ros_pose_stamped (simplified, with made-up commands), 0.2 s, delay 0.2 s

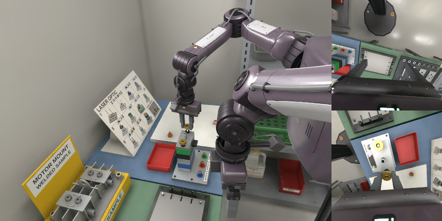R 446 -269 185, 0 0 -100, 94 -34 0, 27. L 323 131 303, 0 0 -100, 0 100 0, 110. Base. Camera 387 491 782, 15 -82 -56, -99 -12 -9
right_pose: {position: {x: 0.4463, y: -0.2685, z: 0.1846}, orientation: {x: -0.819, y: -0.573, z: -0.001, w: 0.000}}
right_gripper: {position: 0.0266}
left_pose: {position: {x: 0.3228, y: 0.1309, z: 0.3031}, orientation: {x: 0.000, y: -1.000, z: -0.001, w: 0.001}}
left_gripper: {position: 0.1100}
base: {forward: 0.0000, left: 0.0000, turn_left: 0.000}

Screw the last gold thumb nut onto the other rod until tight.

right_pose: {position: {x: 0.4463, y: -0.2683, z: 0.1770}, orientation: {x: -0.819, y: -0.574, z: -0.001, w: 0.000}}
right_gripper: {position: 0.0001}
left_pose: {position: {x: 0.3230, y: 0.1308, z: 0.3030}, orientation: {x: 0.000, y: -1.000, z: -0.001, w: 0.001}}
base: {forward: -0.0001, left: -0.0001, turn_left: 0.000}
